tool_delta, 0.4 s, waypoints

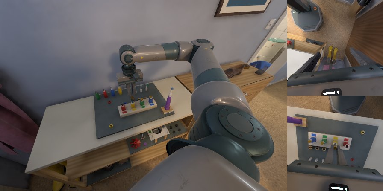R -70 464 468, 0 100 0, -94 0 -34, 13. L -634 343 -116, 0 100 0, -72 0 -70, 128. Base. Head -44 44. Camera 599, 0 70 72, 100 0 0

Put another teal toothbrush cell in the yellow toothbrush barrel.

R500500506500500500487 L500500500500500500500 B500500500
